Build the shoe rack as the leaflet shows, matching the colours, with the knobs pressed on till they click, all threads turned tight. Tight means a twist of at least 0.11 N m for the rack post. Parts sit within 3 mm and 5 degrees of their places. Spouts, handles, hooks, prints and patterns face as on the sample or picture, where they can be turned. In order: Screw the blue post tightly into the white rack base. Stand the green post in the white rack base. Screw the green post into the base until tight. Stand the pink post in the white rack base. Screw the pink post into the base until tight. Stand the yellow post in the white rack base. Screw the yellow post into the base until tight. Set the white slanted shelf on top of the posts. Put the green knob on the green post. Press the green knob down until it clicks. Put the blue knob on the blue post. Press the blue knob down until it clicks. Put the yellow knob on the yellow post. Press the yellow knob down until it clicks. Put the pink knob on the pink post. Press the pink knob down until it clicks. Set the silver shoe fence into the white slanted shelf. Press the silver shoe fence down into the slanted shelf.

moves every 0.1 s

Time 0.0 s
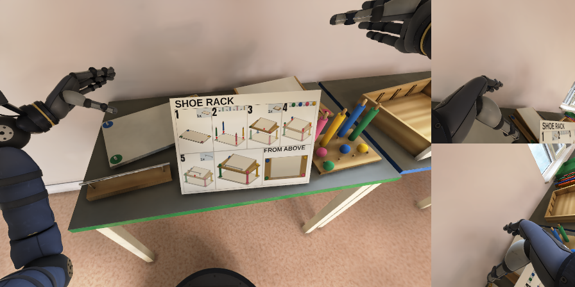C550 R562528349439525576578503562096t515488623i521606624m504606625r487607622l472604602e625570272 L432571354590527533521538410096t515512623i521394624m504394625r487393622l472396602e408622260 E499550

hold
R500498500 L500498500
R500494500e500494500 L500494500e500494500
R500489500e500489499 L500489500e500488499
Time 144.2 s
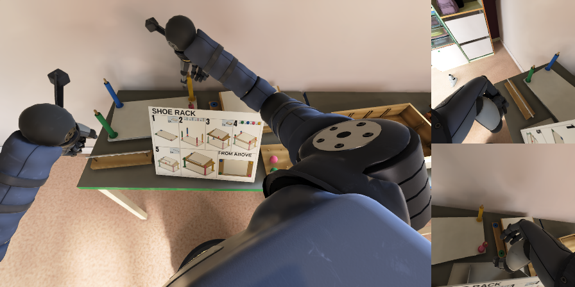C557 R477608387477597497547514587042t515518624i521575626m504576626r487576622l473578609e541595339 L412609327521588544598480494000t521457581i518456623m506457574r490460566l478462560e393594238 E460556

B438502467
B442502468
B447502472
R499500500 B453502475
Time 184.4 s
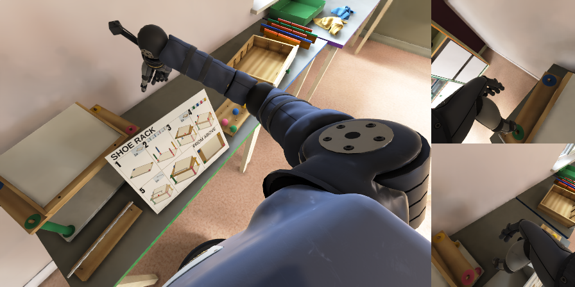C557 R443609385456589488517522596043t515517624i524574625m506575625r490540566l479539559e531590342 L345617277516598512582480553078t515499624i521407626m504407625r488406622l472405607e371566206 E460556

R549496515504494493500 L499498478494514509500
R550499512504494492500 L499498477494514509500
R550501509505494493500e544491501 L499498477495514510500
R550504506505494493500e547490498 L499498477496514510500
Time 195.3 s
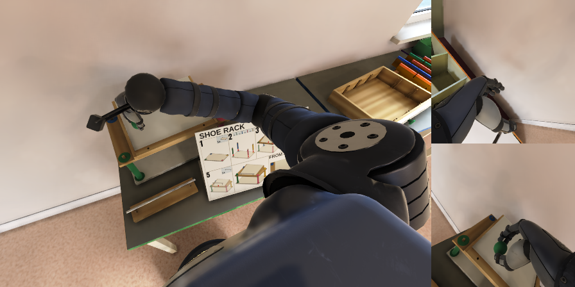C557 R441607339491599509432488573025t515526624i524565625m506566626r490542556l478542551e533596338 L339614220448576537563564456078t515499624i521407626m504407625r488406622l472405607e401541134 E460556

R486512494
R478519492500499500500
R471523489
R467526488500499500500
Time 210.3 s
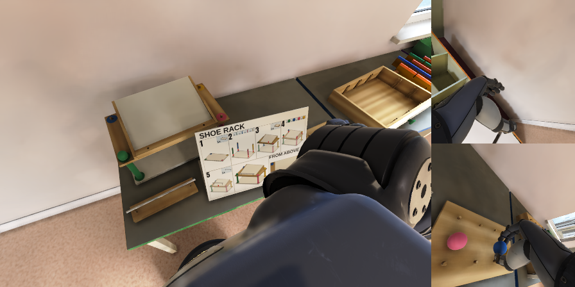C557 R627674373527596508501491600025t515525624i524566625m506565625r490540557l479540552e601603271 L339613220448577537563564456078t515499624i521407626m504407625r488406622l472405607e401541134 E460556

R499479500
R499471500500499500500
R498466501500498500500r500502499l500501499
R492460504500496500500
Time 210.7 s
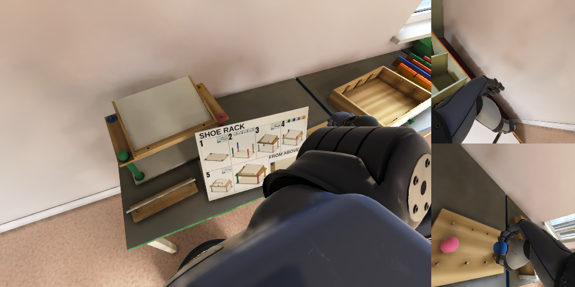C557 R627662373527596509499491600025t515525624i524566625m506565625r490542556l478541551e605598268 L339613220447576537563564456078t515499624i521407626m504407625r488406622l472405607e401541134 E460556

R485456507500495500500
R473460512500494500500
R462468517500493500500
R455477520500493500500
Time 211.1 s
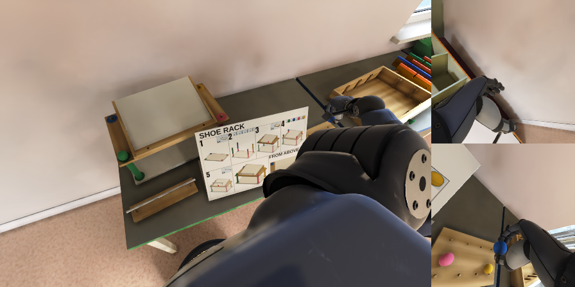C557 R615645378527596511490491599025t515525624i524566625m506565625r490543556l478542551e608593270 L339613220447576537563564456078t515499624i521407626m504407625r488406622l472405607e401541134 E460556

R452484521500494500500
R452487521500494500500
R452488521500494500500
R452487521500493501500
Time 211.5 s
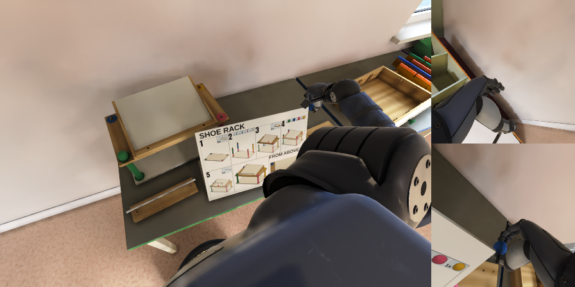C557 R594638388526596514481491598025t515526624i524566625m506565625r490543556l478542551e607595280 L339613220448577537563564456078t515499624i521407626m504407625r488406622l472405607e401541134 E460556

R451487521500493501500
R451487521499494500500
R451487521500494500500e493492536
R452487521500493500500
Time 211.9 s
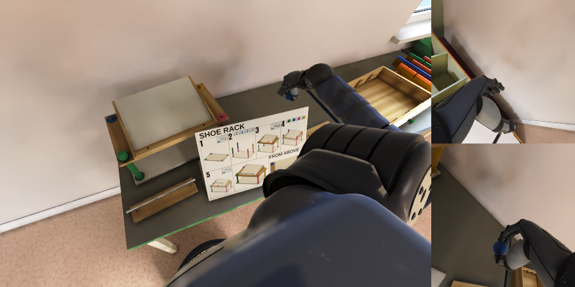C557 R572633397524596516471491595025t515526624i524566625m506565625r490543556l478542551e604593295 L339614220447576537563564456078t515499624i521407626m504407625r488406622l472405607e401541134 E460556

R452487521500493501500
R451487520500493501500
R450488518500493500500
R450488516500494500500
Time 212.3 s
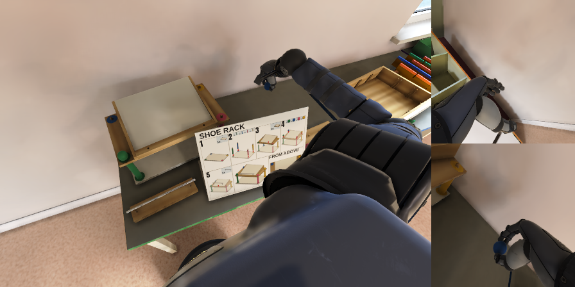C557 R551627406523596518461492592025t515526624i524566625m506565625r490543556l478542551e598588312 L339614220447576537563564456078t515499624i521407626m504407625r488406622l472405607e401541134 E460556

R449489513500494501500
R448489510501493501500
R447490507501493501500
R446491504500493501500
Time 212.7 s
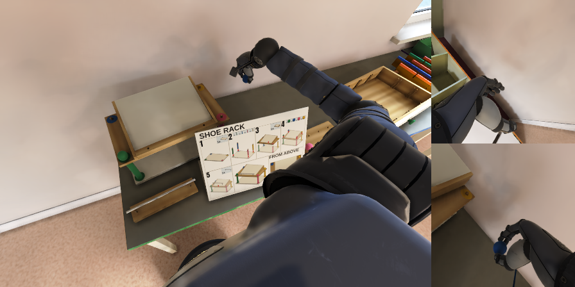C557 R528623411521596520453492588025t515526624i524566625m506565625r490543556l478542551e586589325 L339614220447577537563564456078t515499624i521407626m504407625r488406622l472405607e401541134 E460556

R445491501500493501500
R446492497500493500500
R446493494500493500500
R447493492501493501500
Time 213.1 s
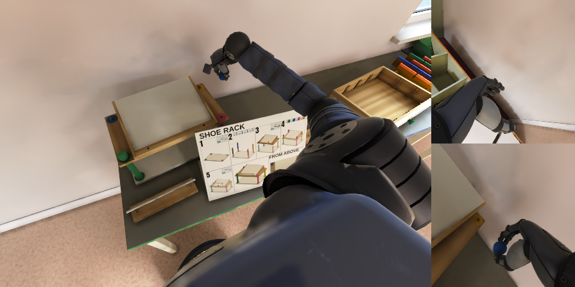C557 R507620411519596522445492583025t515526624i524566625m506565625r490543556l478542551e570594332 L339614220447577537563564456078t515499624i521407626m504407625r488406622l472405607e401541134 E460556

R447494489501493501500
R448495486500494500500
R448496485500494500500
R448497483500493501500
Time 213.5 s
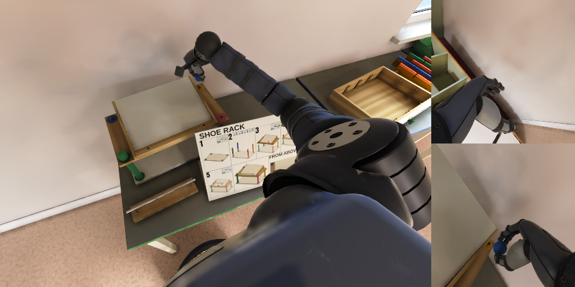C557 R480617406516596524436491576025t515526624i524566625m506565625r490543556l478542551e553597336 L339614220447577537563564456078t515499624i521407626m504407625r488406622l472405607e401541134 E460556

R449497481500493501500
R450497481500493500500
R450497481500493500500
R450497480500493500500
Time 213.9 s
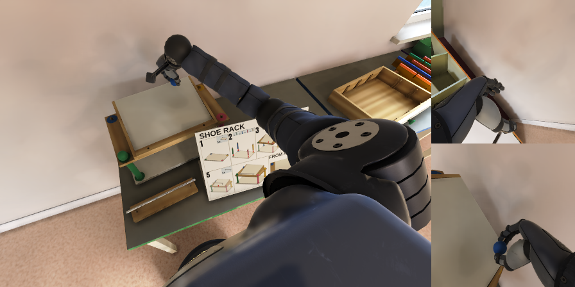C557 R457616397513596525428492569025t515526624i524566625m506565625r490543556l478542551e537599337 L339614220447577537563564456078t515499624i521407626m504407625r488406622l472405607e401541134 E460556

R449497481500493500500
R449497481500493501500
R450497480500494501500
R450497480500494500500
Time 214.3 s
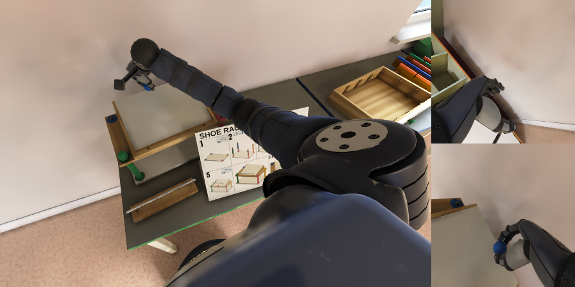C557 R434615389510596526421492561025t515526624i524566625m506565625r490543556l478542550e520597335 L339614220448577537563564456078t515499624i521407626m504407625r488406622l472405607e401541134 E460556

R449497481501493500500
R449498481501493501500
R450500480500493501500
R452506481500493500500
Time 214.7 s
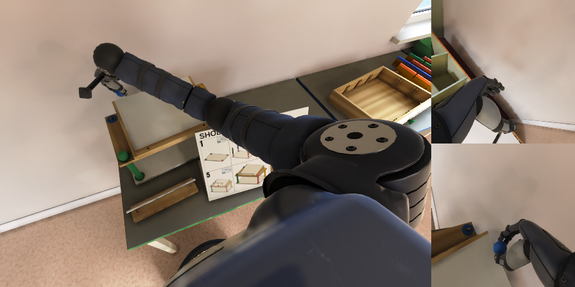C557 R412614381507596528415491553025t515526624i524566625m506565625r490543556l478542551e502592331 L339614220448577537563564456078t515499624i521407626m504407625r488406622l472405607e401541134 E460556

R456516483500493500500
R468530488500493501500
R481540493500494501500
R492536497500496500500
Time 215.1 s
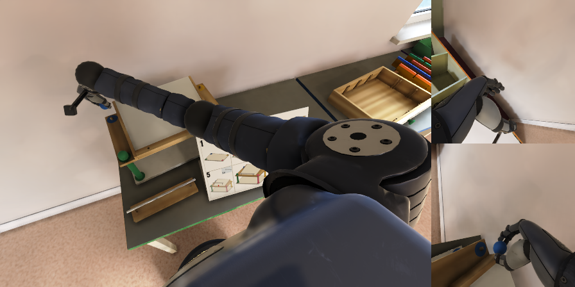C557 R397626375505596528411492544025t515526624i524566625m506565625r490543556l478542550e491590325 L339614220448577537563564456078t515499624i521407626m504407625r488406622l472405607e401541134 E460556

R498526499
R500514500
R500504499500500501500
hold
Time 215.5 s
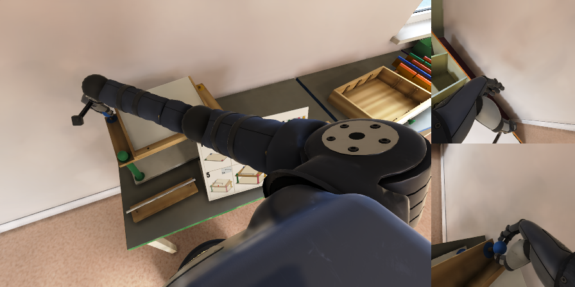C557 R396633375505596528410492542025t515526624i524566625m506565625r490543556l478542550e490591323 L339614220448577537563564456078t515499624i521407626m504407625r488406622l472405607e401541134 E460556

R501500501
R501501501
R500504501
R499507501
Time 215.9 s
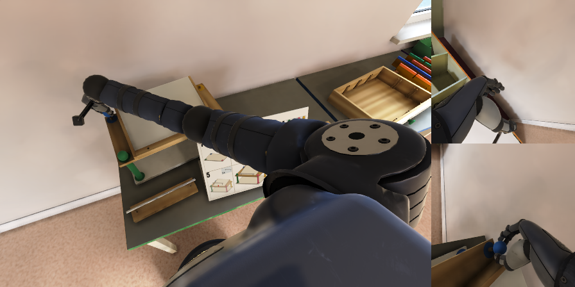C557 R396634375504596528410491542025t515526624i524566625m506565625r490543556l478542550e490591323 L339614220448577537563564456078t515499624i521407626m504407625r488406622l472405607e401541134 E460556

R499507500
R499507500
R500508500
R501507500
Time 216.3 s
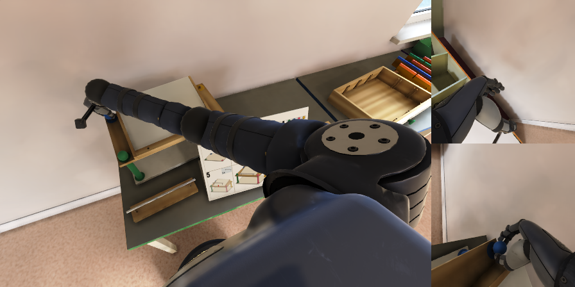C557 R395637375504596528410491542025t515526624i524566625m506565625r490543556l478542550e489591322 L339614220448577537563564456078t515499624i521407626m504407625r488406622l472405607e401541134 E460556

Rt500514497m500495499
hold
R500503501
hold
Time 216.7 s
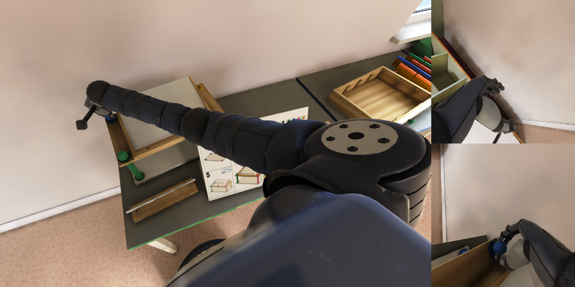C557 R395638375504596528410491542025t514526624i524566625m506566626r490543556l478542550e489592322 L339614220447576537563564456078t515499624i521407626m504407625r488406622l472405607e401541134 E460556

R500500500
hold
hold
Rt503514497m499493498
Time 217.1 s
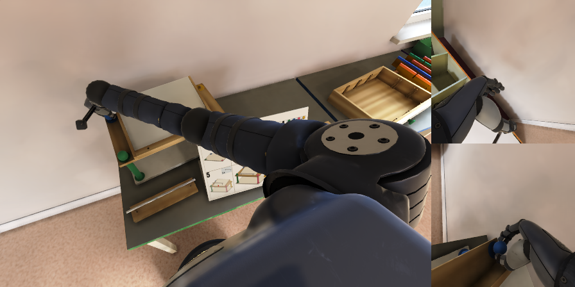C557 R395638375504596528410491542025t514526624i524566625m506566626r490543556l478542550e489592322 L339614220448577537563564456078t515499624i521407626m504407625r488406622l472405607e401541134 E460556

hold
Rt502509498i500496499m500496499
Rt500502500i500499500m501499500
Rt499499500i500501500m501502500
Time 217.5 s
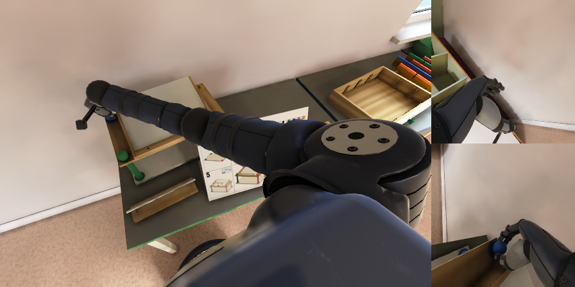C557 R395638375504596528410491542026t515525624i524566625m506566626r490543556l478542550e489592322 L339614220448576537563564456078t515499624i521407626m504407625r488406622l472405607e401541134 E460556

Rt499498500i500503500m500503500
Rt499497500i500504500m500504500
hold
Rt500499500m500504500r500499501l500499501
